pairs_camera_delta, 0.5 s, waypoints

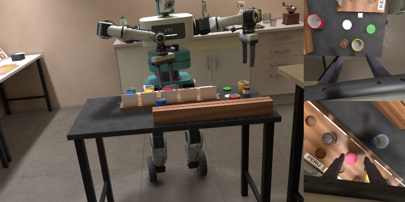R 84 -96 1678, 15 95 29, -84 28 -47, 64. L 536 -213 1659, 10 93 36, -17 -34 92, 74. Base. Camera 642, -10 -93 -36

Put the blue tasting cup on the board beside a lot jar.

R: position x=-34 y=+33 z=-85 rotation rx=+3.4 ry=-1.3 rz=+2.1 grip=+12 | L: position x=+0 y=+0 z=+0 | base forward=+0 left=+0 turn_left=+0.0
